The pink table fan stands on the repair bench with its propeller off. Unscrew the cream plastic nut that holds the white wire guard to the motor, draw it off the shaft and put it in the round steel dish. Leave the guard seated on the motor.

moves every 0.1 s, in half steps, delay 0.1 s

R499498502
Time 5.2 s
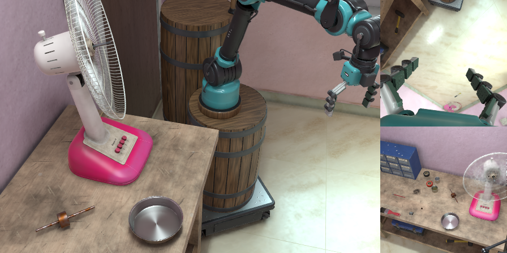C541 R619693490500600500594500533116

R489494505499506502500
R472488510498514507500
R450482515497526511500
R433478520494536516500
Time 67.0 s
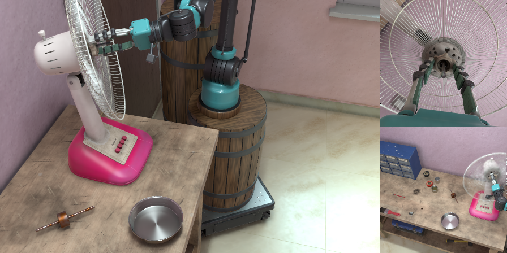C541 R436659521403519487488410458049

R501496504568486511500
R501496504590482515500
R501496504601480516500
R503496503605480517500
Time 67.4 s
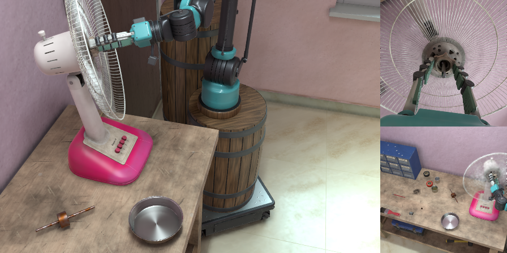C541 R437659521403519486499437422049

R503496503605480517500
R503496503607480516500
R503496503607480516500
R501496504607480516500
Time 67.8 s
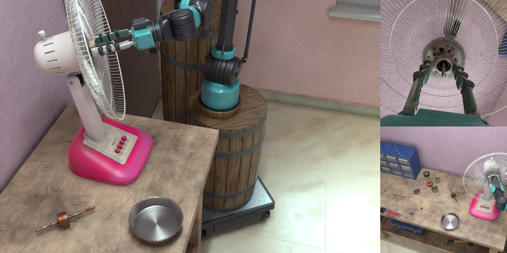C541 R437659521403519486517513402049

R501496504607480516500
R502496501607480516500
R502496501606480519500
R502496501606480519500
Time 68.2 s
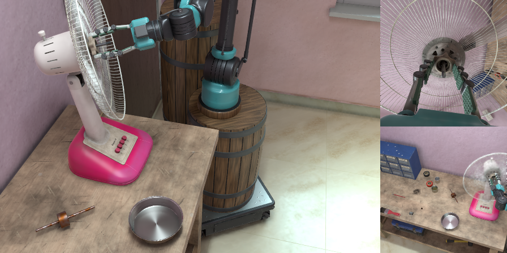C541 R437659521403520485525581446049

R501496502608480518500
R501496504608480518500
R501496504606480519500
R501496504605480517500
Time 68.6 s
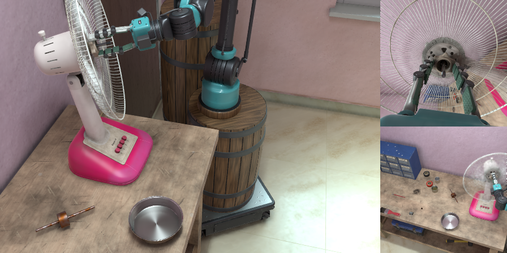C541 R437659521403520485516595526049

R501496504606480519500
R501496504608480518500
R503496503608480518500
R503496503606480519500
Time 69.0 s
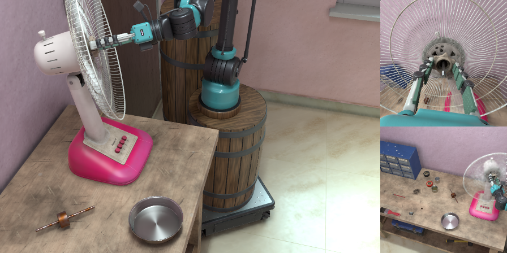C541 R437659521403520486495538592049

R501496504605480517500
R501496504608480518500
R501496504606480519500
R501496504596482515500
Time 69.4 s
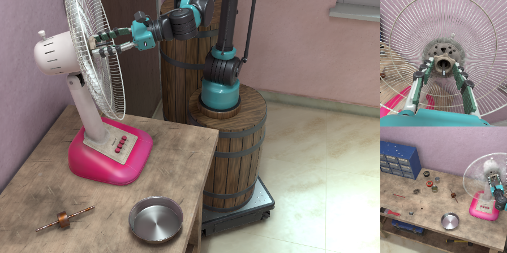C541 R437659521403520486479459589049

R501496504581484513500
R501496504548492509500
R501496504516498504500
hold
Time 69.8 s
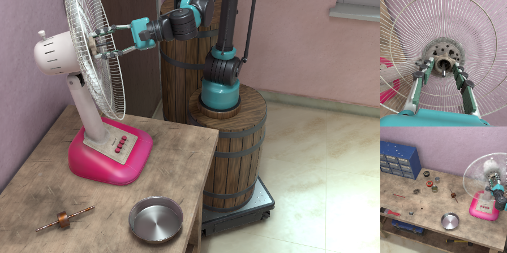C541 R437659521403520487476422557049

hold
R501496504501502502521
hold
hold
hold
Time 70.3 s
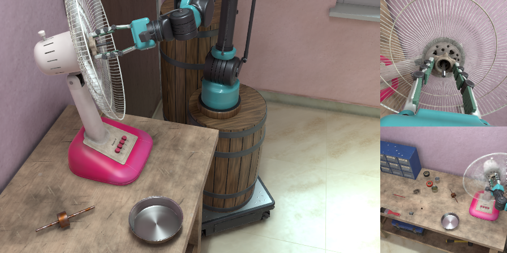C541 R437659521403520487476421556049

hold
R502498501498500501500
hold
hold
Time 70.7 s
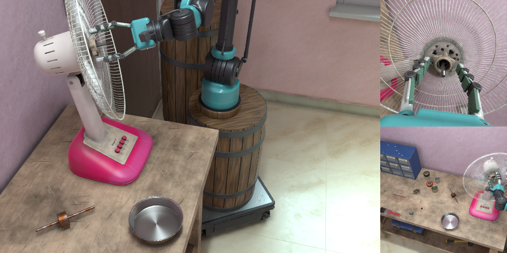C541 R437659521403520487477421557070

R501498502482504497500
R501498502448510493500
R501496502419516489500
R502496501404520485500
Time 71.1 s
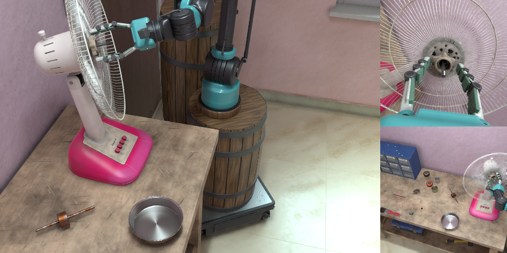C541 R437659521403519487478440576070

R502498501397520483500
R501498502393520484500
R501496504393522484500
R501496502395522483500
